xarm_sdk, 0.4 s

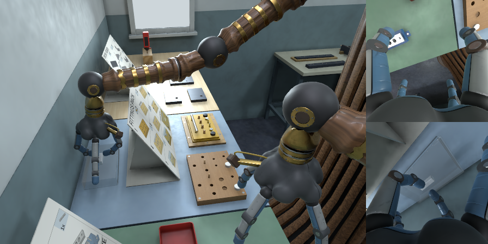R 892 -235 67, 11 -1 -99, 99 -10 11, 21, tips 0 -20 163, 146 0 158, 0 20 163, -146 0 158. L 491 239 183, 0 0 -100, 26 -97 0, 195, tips 0 110 179, 110 0 179, 0 -110 179, -110 0 179. Base. Camera 785 516 672, -23 -80 -56, -96 28 -2
right.set_servo_cartesian([892.1, -235.5, 67.2, 173.5, 0.1, 84.5])
right.set_gripper_position(90)
right.move_thumb(0.0, -20.2, 162.7)
right.move_index(145.5, 0.0, 157.7)
right.move_middle(-0.2, 20.2, 162.9)
right.move_ring(-145.7, 0.0, 157.8)
left.set_servo_cartesian([490.9, 239.1, 182.7, 179.8, 0.2, 15.1])
left.set_gripper_position(850)
left.move_thumb(0.0, 109.7, 178.8)
left.move_index(109.8, 0.0, 178.8)
left.move_middle(0.0, -109.8, 178.8)
left.move_ring(-109.8, 0.0, 178.8)
base.move(0.0, 0.0, 0.0)

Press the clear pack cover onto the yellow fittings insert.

right.set_servo_cartesian([891.7, -236.4, 43.0, 173.9, 0.3, 84.7])
right.set_gripper_position(89)
right.move_thumb(0.0, -19.9, 162.6)
right.move_index(145.6, 0.0, 157.6)
right.move_ring(-145.6, 0.0, 157.9)
left.set_servo_cartesian([490.8, 239.1, 182.5, 179.8, 0.2, 15.1])
base.move(0.2, 0.0, 0.0)
